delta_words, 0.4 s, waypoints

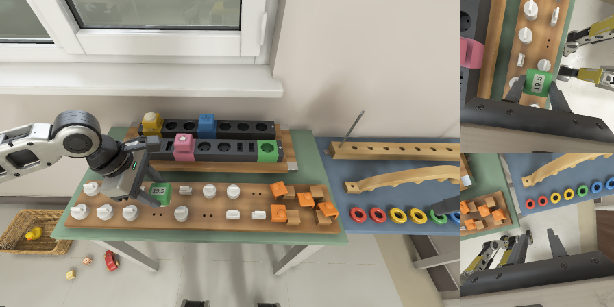R 398 335 141, 1 98 17, 100 0 -3, 40. L -172 424 221, 34 94 -1, -2 0 -100, 47. Base. Head 2 52. Camera 541, 0 78 62, 100 0 0

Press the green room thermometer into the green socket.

R right 0 L right 136 up 24 away 82 tipaway 0 close 10 B500500500
